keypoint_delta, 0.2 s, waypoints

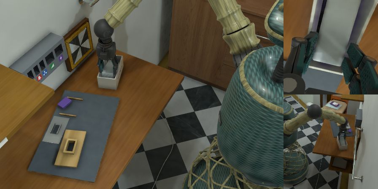R -164 1047 1072, 0 100 0, 98 0 -18, 56. Camera 1142, 0 76 65, 100 0 0

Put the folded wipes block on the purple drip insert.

R500500500485500503515500498
